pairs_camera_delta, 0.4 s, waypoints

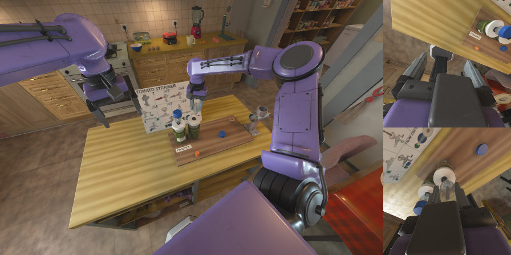R 26 -109 692, 1 65 76, 98 15 -14, 37. L -224 -36 418, 0 65 76, 84 -41 35, 94. Base. Camera 719, 0 -65 -76

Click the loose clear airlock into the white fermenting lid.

R: position x=-10 y=+4 z=-3 rotation rx=-0.1 ry=-0.2 rz=+0.2 grip=-37 | L: position x=+0 y=+0 z=+0 | base forward=+0 left=+0 turn_left=+0.0
